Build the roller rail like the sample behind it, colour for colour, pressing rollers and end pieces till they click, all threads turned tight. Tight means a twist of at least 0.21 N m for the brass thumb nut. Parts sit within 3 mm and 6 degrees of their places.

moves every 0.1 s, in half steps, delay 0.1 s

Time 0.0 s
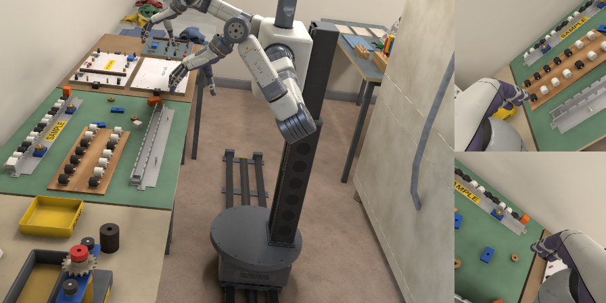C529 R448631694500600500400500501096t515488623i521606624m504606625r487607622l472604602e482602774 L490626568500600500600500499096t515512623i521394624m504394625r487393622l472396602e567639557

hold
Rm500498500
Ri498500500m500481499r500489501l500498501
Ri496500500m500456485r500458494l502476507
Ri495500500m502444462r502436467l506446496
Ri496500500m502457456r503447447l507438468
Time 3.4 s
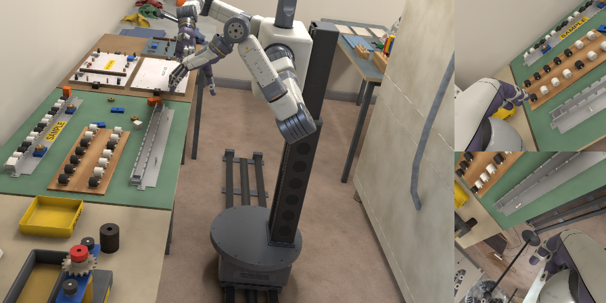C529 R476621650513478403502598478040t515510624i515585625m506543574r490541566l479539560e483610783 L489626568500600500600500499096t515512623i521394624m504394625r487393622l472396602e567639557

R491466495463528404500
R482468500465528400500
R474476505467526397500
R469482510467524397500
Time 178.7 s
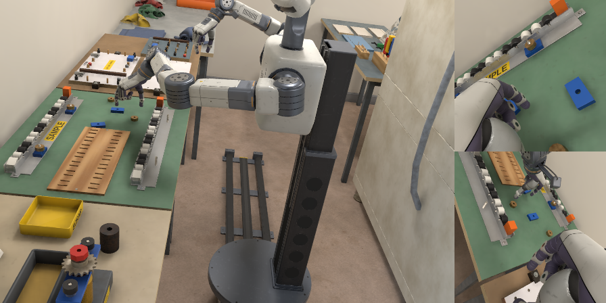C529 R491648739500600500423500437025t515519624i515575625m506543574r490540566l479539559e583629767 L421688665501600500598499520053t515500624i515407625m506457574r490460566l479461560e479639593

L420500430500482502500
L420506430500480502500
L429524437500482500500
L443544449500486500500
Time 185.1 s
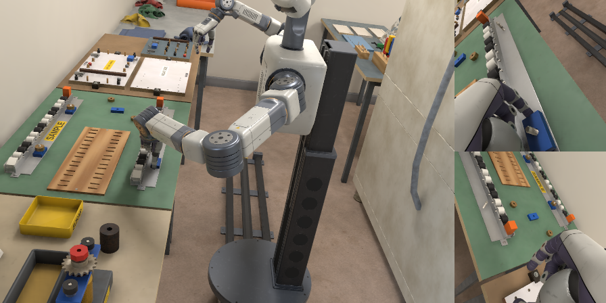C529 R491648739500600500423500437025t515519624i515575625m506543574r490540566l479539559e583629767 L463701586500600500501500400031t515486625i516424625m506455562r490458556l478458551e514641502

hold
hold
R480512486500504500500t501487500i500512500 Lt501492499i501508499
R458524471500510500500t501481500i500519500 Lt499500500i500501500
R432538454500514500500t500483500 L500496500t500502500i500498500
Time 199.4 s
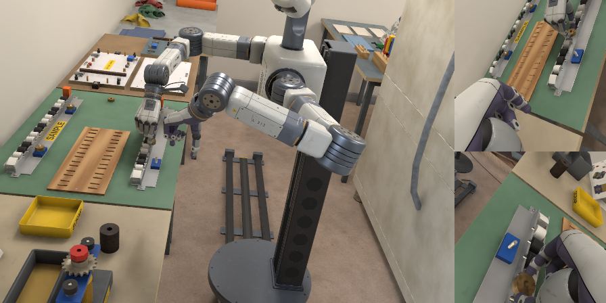C529 R459689597500600500491500400013t515527624i515564625m507545562r490542556l478542551e478629698 L488648519500600500576500435041t515492625i515414626m506457575r490459566l479461559e581623489

R524508438
R510512470
R505504489
hold
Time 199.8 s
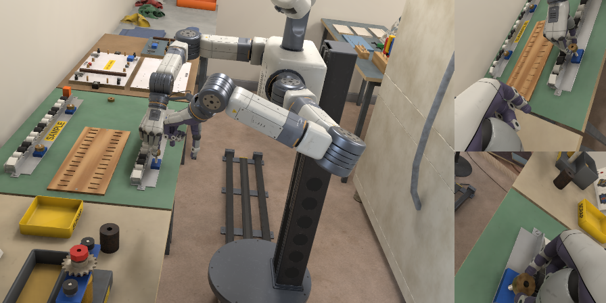C529 R463691586500600500491500400013t515527624i515564625m507545562r490542556l478542551e477629690 L487648519500600500576500435041t515492625i515414626m506457575r490459566l479461559e581623489

hold
R498502500
R498506498
R500510498
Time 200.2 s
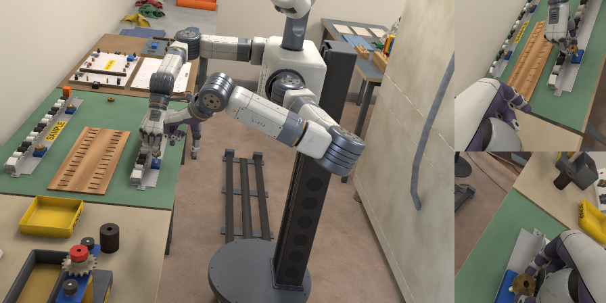C529 R463691586500600500491500400013t515527624i515564625m507545562r490542556l478542551e477630690 L488648519500600500576500435041t515492625i515414626m506457575r490459566l479461559e581623489

R500512500
hold
hold
hold
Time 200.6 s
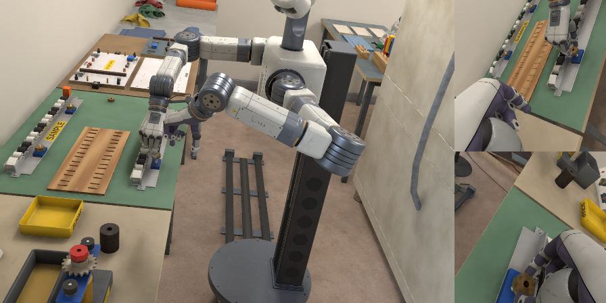C529 R463693586500600500491500400013t515527624i515564625m507545562r490542556l478542551e477631689 L488648519500600500576500435041t515492625i515414626m506457575r490459566l479461559e581623489

R500506500
R500514500
R500518500
R500514500
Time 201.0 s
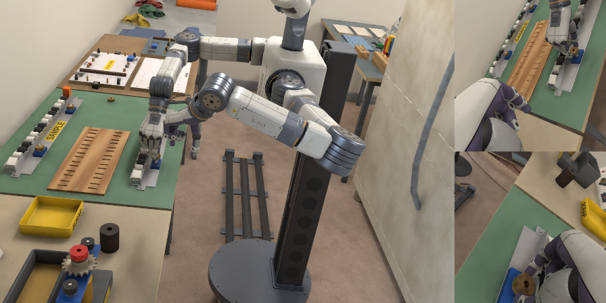C529 R463695586500600500491500400013t515527624i515564625m507545562r490542556l478542551e477632689 L488648519500600500576500435041t515492625i515414626m506457575r490459566l479461559e581623489

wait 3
Rt501508498i501493498
Rt500499500i500499500
Rt500498500i500502500
Rt500496500i500504500
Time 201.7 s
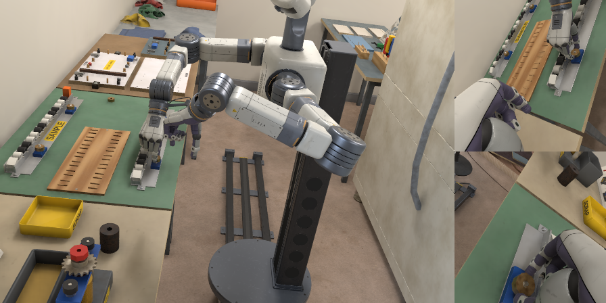C529 R463696585500600500491500400016t515525624i515565625m507545562r490542556l478542551e477633689 L488648519500600500576500435041t515492625i515414626m506457575r490459566l479461559e581623489

Rt500490500i500512500m500500502r500499502l500499501
Rt500485500i500516500m500499506r500497503l501497503
Rt500490500r500498506l501498505
Ri500506500m500500506r500499504
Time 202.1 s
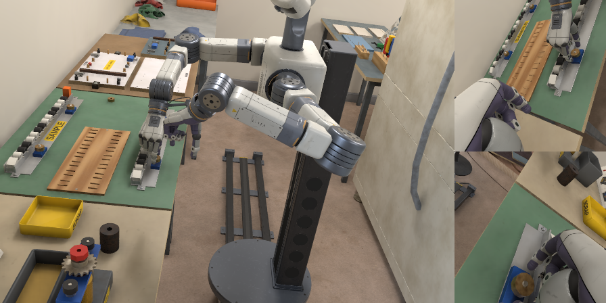C529 R463696586500600500491500400035t515512624i515580625m507544567r490540559l479539554e477633689 L488648519500600500576500435041t515492625i515414626m506457575r490459566l479461559e581623489

Rm499500506r500500503l500500502
Rr500500502l500501503
Rm500499504r500500502
R500496500r500500502
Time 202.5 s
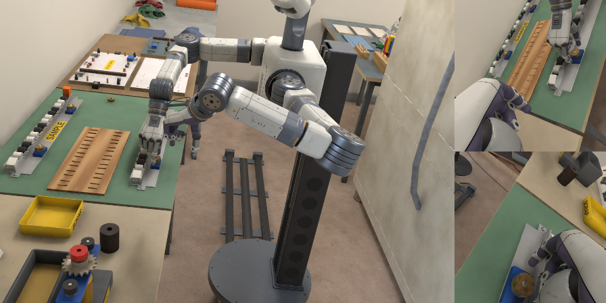C529 R463696586500600500491500400036t515512624i515582625m506544573r490540563l478540557e477633689 L488648519500600500576500435041t515492625i515414626m506457575r490459566l479461559e581623489

R499482504r500500502l500500502
R494460513500502500500r500500502
R481458537500508500500r500500502
R461474572500514500500l501499501e506478564
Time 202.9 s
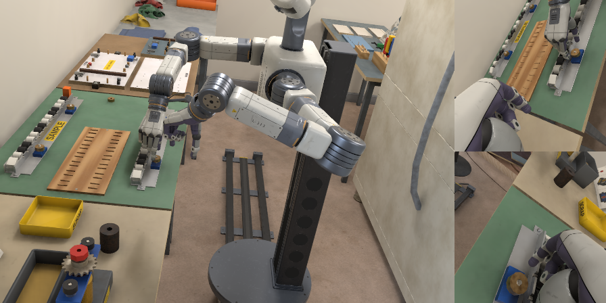C529 R462690589500600500488500401036t515512624i515581625m507543574r490540565l478540559e477629693 L488648519500600500576500435041t515492625i515414626m506457575r490459566l479461559e581623489

R448492597500516500500e513488585
R442498610500518500500e518492588
R443502608500518500500
R443500606500518500500
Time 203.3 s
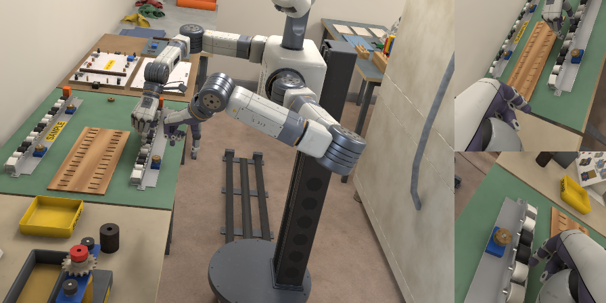C529 R451689610500600500476500403036t515512624i515581625m507543574r490540566l479539560e481628711 L488648519500600500576500435041t515492625i515414626m506457575r490459566l479461559e581623489

R445500604502518500500
R443500606502518500500e529500567
R443502608500520500500e530500563
R443500608500520500500e532496560
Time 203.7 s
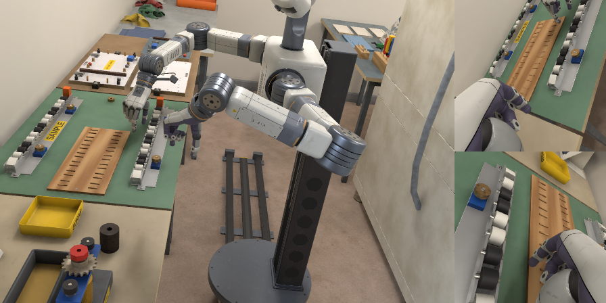C529 R439689632500600500463500407036t515512624i515581625m507543574r490540566l479539560e487628725 L488648519500600500576500435041t515492625i515414626m506457575r490459566l479461559e581623489

R445500606500518500500 Le500500500
R443500604500518500500
R443500604500518500500
R443502608502518500500
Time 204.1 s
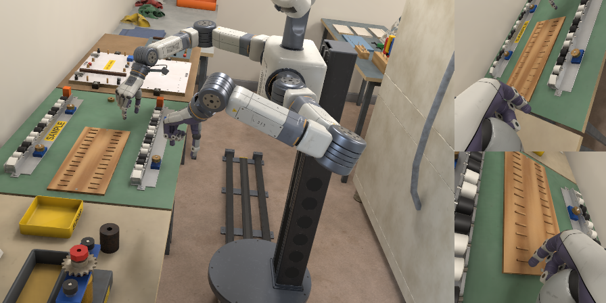C529 R428689654500600500451500413036t515512624i515581625m507543574r490540566l479539560e493629735 L488648519500600500576500435041t515492625i515414626m506457575r490459566l479461559e581623489

R443498606502518500500
R443500606500518500500
R445502604500518500500e516502518
R443500606500518500500e512498513
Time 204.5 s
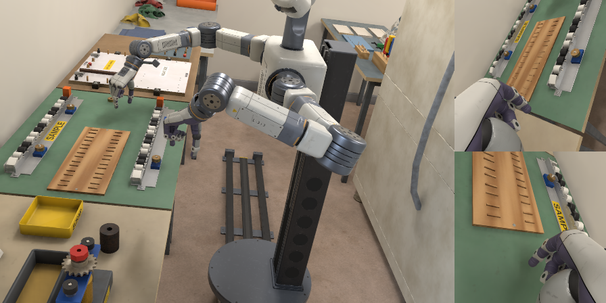C529 R416689676500600500441500420036t515512624i515581625m507543574r490540566l479539560e497631740 L488648519500600500576500435041t515492625i515414626m506457575r490459566l479461559e581622489

R443498606500520500500
R445500604500520500500
R445506604502518502500
R446520600502516502500
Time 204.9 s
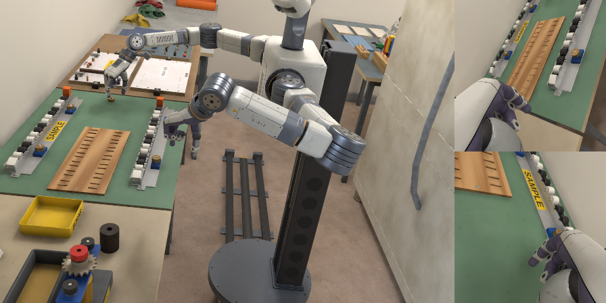C529 R405689697500600500430500428036t515512624i515581625m507543574r490540566l479539560e497632740 L488648519500600500576500435041t515492625i515414626m506457575r490459566l479461559e581623489

R458534578502514500500
R475546544500508500500
R492544515
Re499508496
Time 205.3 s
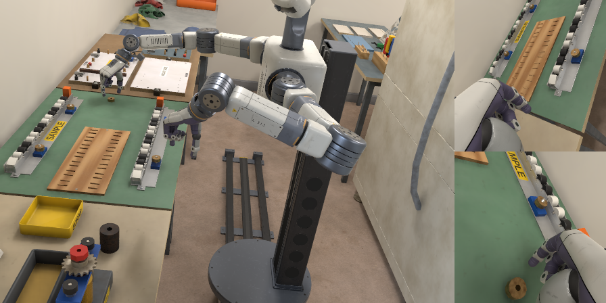C529 R399697709500600500426500433036t515512624i515581625m507543574r490540566l479539560e495637736 L487648519500600500576500435041t515492625i515414626m506457575r490459566l479461559e581623489

R500504500
hold
hold
R500512500t500505500i500495500
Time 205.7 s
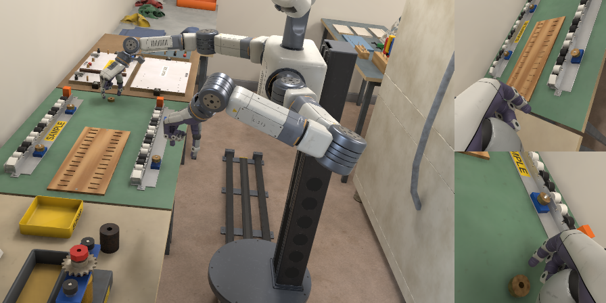C529 R399698709500600500426500433036t515512624i515581625m507543574r490540566l479539560e495637736 L488648519500600500576500435041t515492625i515414626m506457575r490459566l479461559e581622489

R498522500
R500520500t500505500i500495500
R500510498t500504500i500495500
Rt500504500i500495500
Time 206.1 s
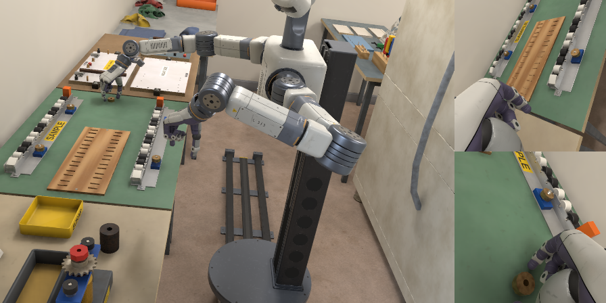C529 R399701709500600500426500433028t515517624i515576625m507543574r490540566l479539560e495639736 L487648519500600500576500435041t515492625i515414626m506457575r490459566l479461559e581622489

Rt500504500i500495500
R500500500t500504500i500495500
Rt500504500i500495500
Rt500504500i500495500
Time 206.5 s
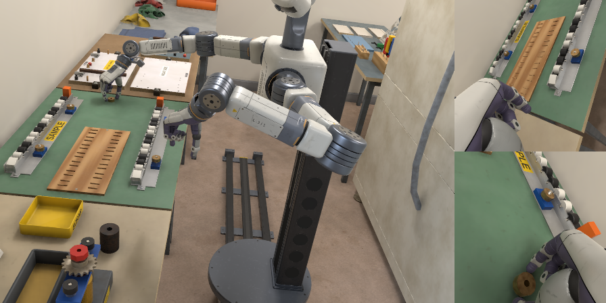C529 R399701709500600500426500433020t515521624i515570625m507543574r490540566l479539560e495639736 L488648519500600500576500435041t515492625i515414626m506457575r490459566l479461559e581622489

Rt500504500i500495500
Rt500504500i500494500
Rt500504500i500499500
Rt500503499i501496499l500500499
Rt500509498i501491497m500500498r500501498l500500498
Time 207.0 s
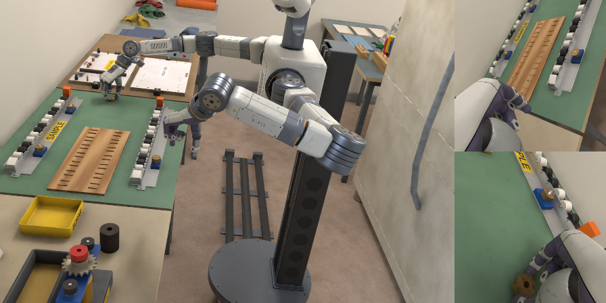C529 R399701709500600500426500433016t515524625i515567626m507543574r490540566l479539560e495639736 L488648519500600500576500435041t515492625i515414626m506457575r490459566l479461559e581622489

Rt501513496i502485495m500500497r500500497l500500497
Rt501514497l501500497
R500494500t501515496i502486496m500500497r500500497
R505476495500496500500m500500497r500500497l501501497
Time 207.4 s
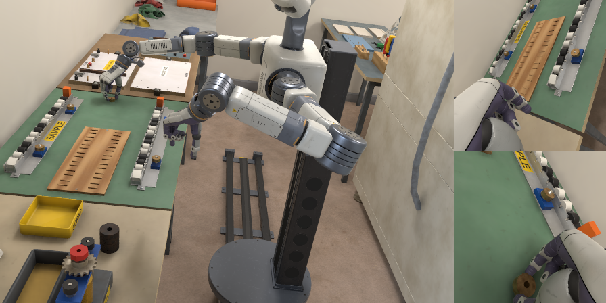C529 R399701709500600500426500433014t515525624i515565625m507544571r490540563l479539557e495639736 L487648519500600500576500435041t515492625i515414626m506457575r490459566l479461559e581622489

R519458489500490500500m500500497
R549462472500474500500m500500497r500500497l500500498e527480535
R579476455500458500500t502514497m500500497r500500497l500500498e532482542
R596486445500446500500
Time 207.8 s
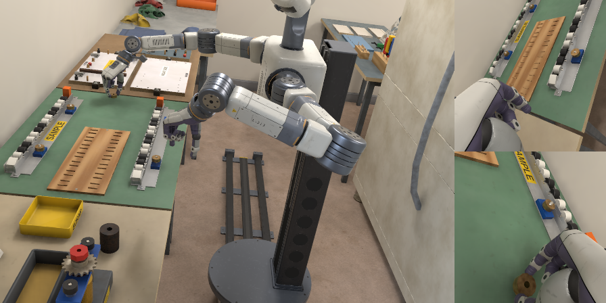C529 R406695705500600500435500424014t514526624i515565625m507544568r490540560l479540554e499635742 L487648519500600500576500435041t515492625i515414626m506457575r490459566l479461559e581622489

R598488445500444500500m500500497r500501498l500501498
R599492443500444498500
R600492445500446498500
R598490445500446498500m500501498r499501499l500501499e516494516
